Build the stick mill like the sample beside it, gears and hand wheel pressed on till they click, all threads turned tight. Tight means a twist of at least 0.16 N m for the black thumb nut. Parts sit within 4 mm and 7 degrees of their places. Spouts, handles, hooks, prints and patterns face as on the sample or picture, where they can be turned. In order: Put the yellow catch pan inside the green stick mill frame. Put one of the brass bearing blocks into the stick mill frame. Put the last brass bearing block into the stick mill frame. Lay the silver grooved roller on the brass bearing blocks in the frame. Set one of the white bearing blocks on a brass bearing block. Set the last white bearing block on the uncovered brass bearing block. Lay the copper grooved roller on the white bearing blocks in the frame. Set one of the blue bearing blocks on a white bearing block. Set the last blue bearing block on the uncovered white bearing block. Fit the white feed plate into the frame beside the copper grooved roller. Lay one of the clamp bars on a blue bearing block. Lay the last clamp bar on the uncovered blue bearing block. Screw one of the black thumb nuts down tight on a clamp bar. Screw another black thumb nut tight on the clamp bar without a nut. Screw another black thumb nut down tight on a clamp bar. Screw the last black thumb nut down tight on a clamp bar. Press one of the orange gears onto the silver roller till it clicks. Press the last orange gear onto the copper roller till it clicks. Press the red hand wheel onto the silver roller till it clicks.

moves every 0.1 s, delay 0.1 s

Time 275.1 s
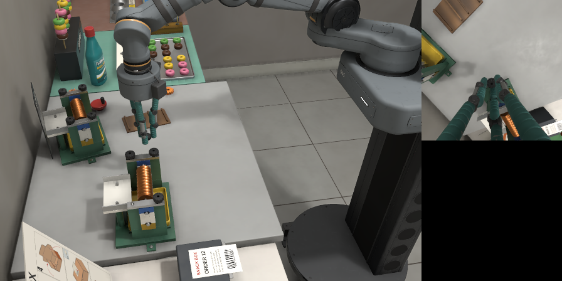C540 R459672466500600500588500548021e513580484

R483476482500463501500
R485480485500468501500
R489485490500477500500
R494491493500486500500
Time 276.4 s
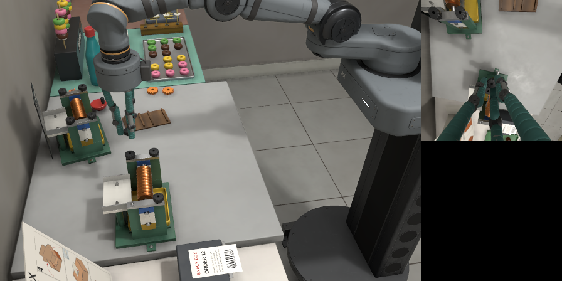C540 R451661456500600499545501590021e508583470

B499555500
B499558500
B500558501
B500555501
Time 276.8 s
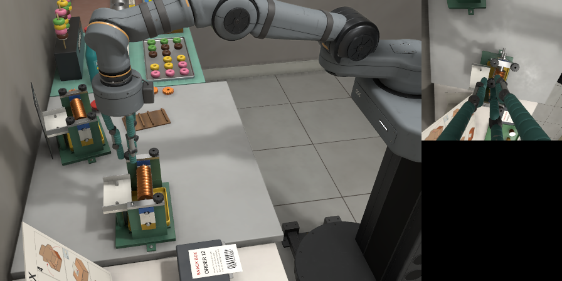C540 R455661431500600500544500590021e512583447

B500548500
B500538500
B499524500
B500510500
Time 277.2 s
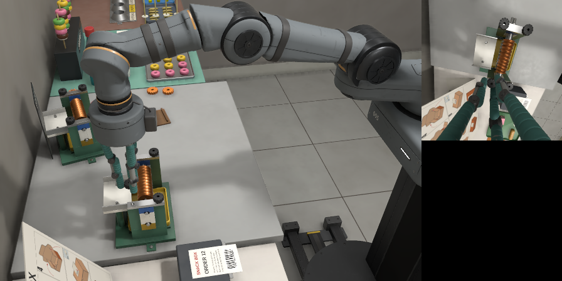C540 R458661411500600500544500590021e515583426

hold
hold
hold
hold
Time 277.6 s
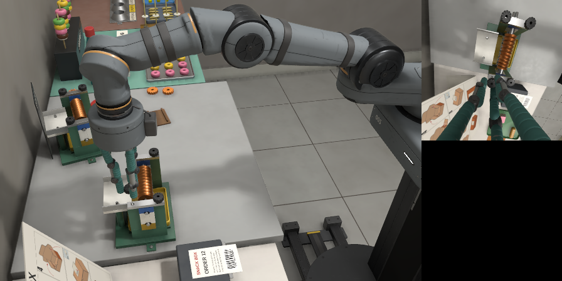C540 R458661408500600500545500590021e515583424

hold
hold
hold
hold
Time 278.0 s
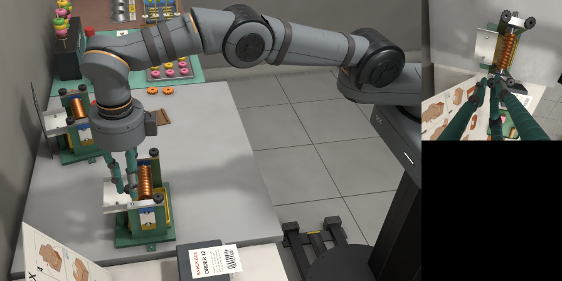C540 R458661407500600500544500590021e515583423

hold
R500504500
R500509499
R500513499500499500500
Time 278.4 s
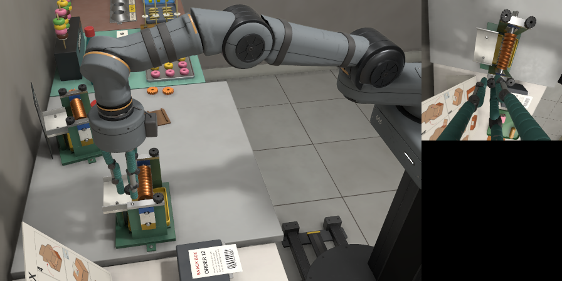C540 R458662407500600500544500590021e515583423

R500514498
R499512499
R500508500
R500503500
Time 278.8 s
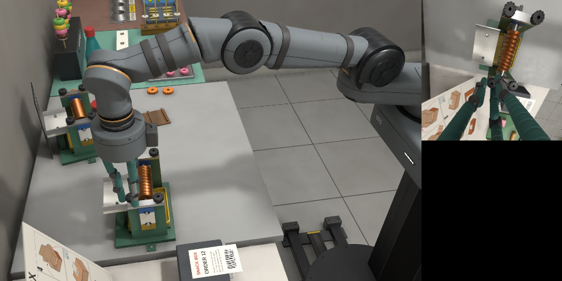C540 R458668407500600500544500590021e514586423

hold
hold
R500500500
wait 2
R500500500500498500500
R500500500500496500500
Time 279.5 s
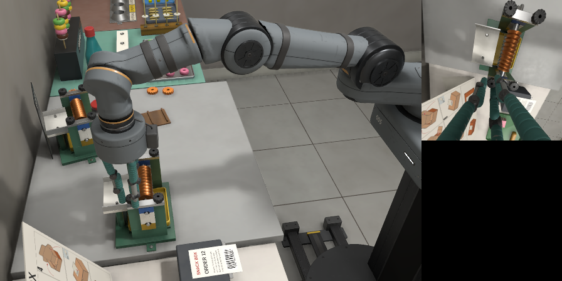C540 R458668407500600500544500590021e514586423

R499500500501494500500
R499501501501493500500
R500502500500494500500
R500503500
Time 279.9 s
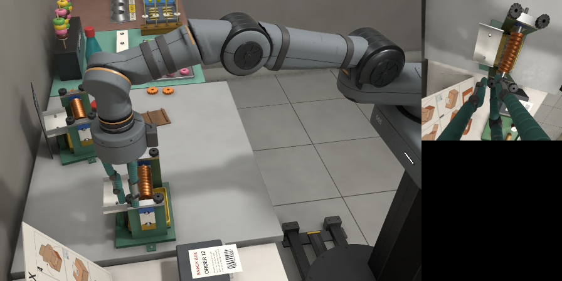C540 R458668407500600501536499593021e514586423

R500503500500499500500
R499503500
R499502500
hold
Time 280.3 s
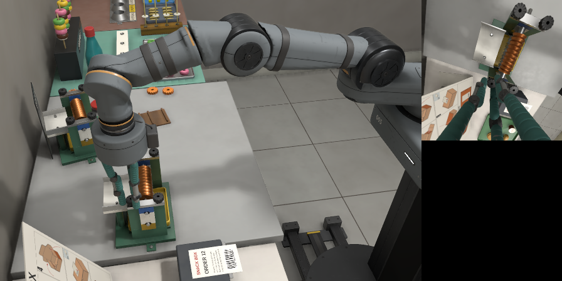C540 R458669407500600501533499594021e514587423

hold
R499502500500524500500
R499502500500549500500
R499502500500559500500
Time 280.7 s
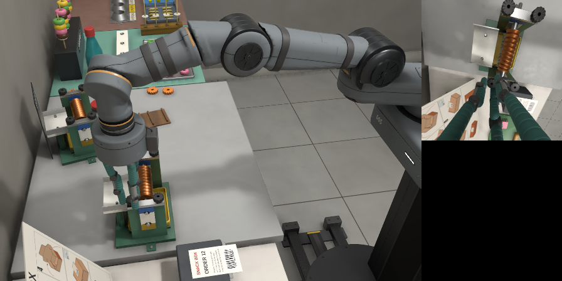C540 R458669407500600501555499583021e514587423

R499502500500560500500e500504502
R499502500500560500500
R500502500500560500500
R500502500500560500500
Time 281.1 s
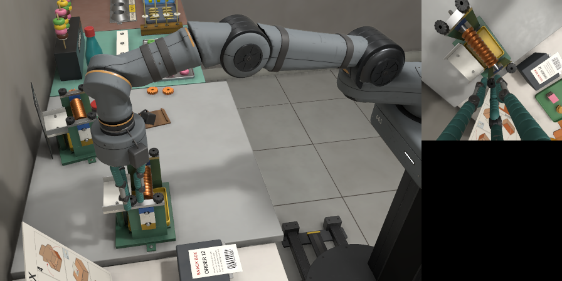C540 R458669407500600500600500510021e514588423

R500502500500560500500
R500502500500560499500e499506501
R500502500500560499500
R500502500500560500500
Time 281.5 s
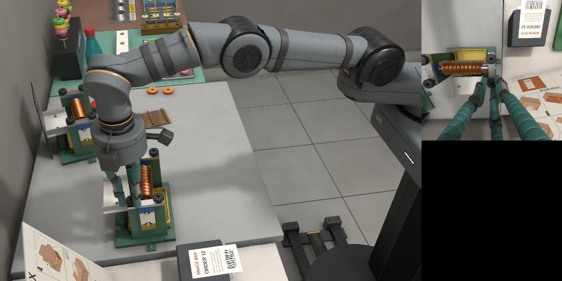C540 R458669407501600500577500436021e514588423

R500502500500560500500e500505503
R500502500500560499500
R500502500500560499500
R500502500500560500500
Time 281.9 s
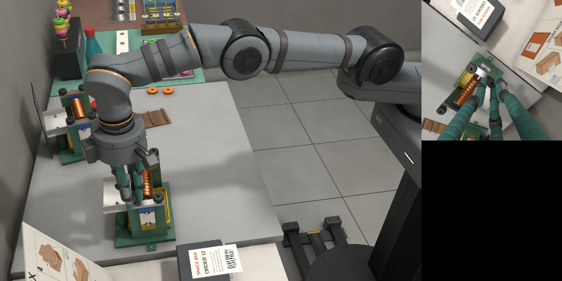C540 R458669407501600500498500400021e514590424

R500502500500560500500
R500502500500560499500e499506501
R500502500500560499500
R499502500500560500500
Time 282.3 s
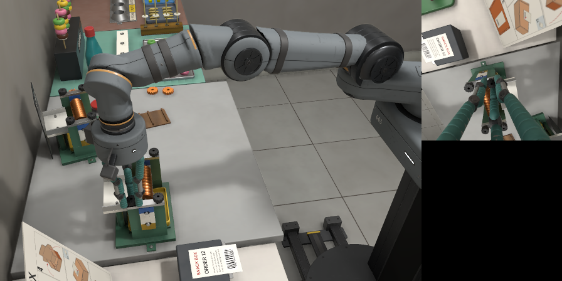C540 R458669407500600500414500449021e514590425

R499502500500559499500e500508501
R499501500500560499500
R499501500500560500500
R499501500500559500500e499509501
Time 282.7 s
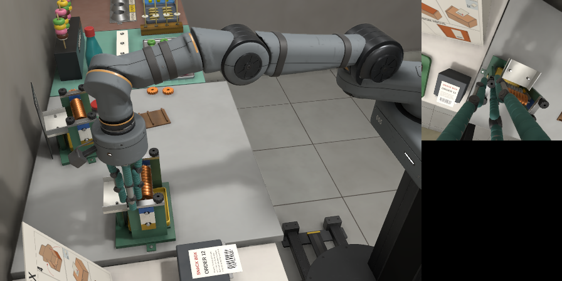C540 R458669407500600500406500535021e514593425

R499501500500559500500
R499501500500559500500
R499501500500555500500
R499501500500535500500
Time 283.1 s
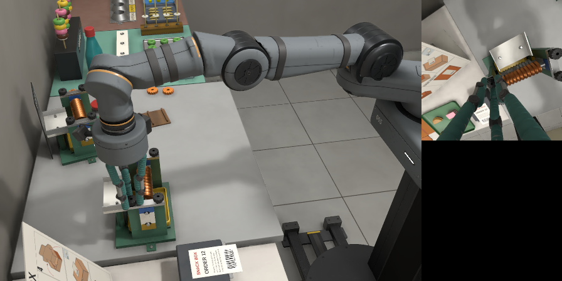C540 R458669407500600500468500595021e514596426

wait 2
R499501500500500500500
hold
R499501500500499500510
R499501500500499500506
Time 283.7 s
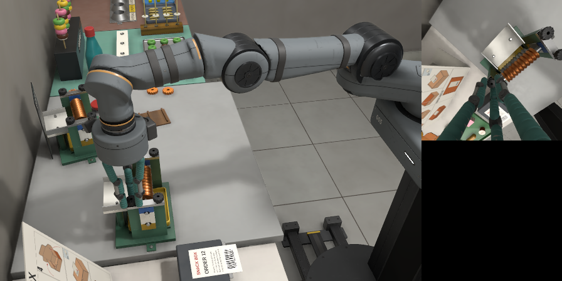C540 R458669407500600500489500599021e514597426

R499501500500494500500
R500501500500474500500
R500500500500454500500e499495499
R500500500500444500500
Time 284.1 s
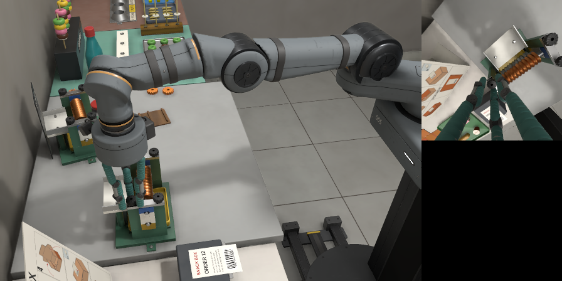C540 R458670407500600500472500596027e514597426

R500500499500441500500
R500499500500441500500
R500499500499441500500
R500500500499441500500e499496500
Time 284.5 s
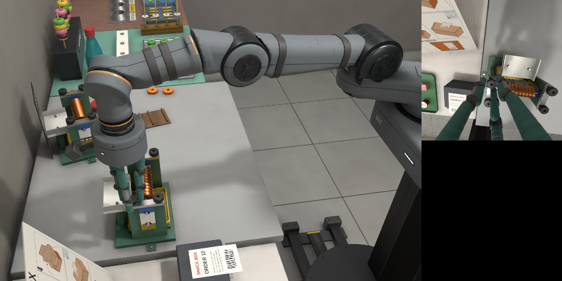C540 R458670407500600500414500551027e514593425

R500500501500441501500
R500501500500441501500
R500500500500441500500
R500500499500441500500
